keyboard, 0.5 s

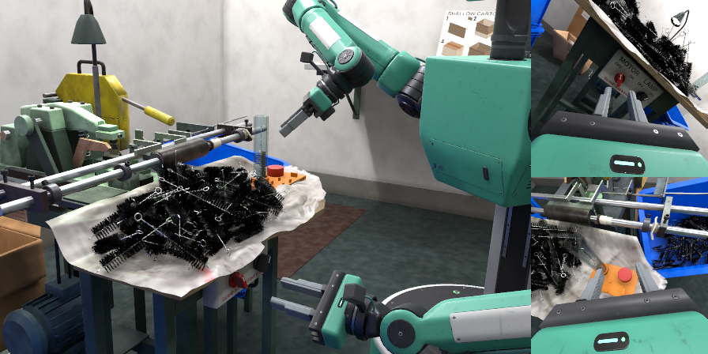R 52 232 1243, -72 69 6, 8 0 100, 58. L 37 432 813, -87 -1 49, 43 -51 74, 30. Base. Camera 1030, 0 27 96, 100 -2 0

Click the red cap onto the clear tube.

R> d5 f55 w4 k1 l11
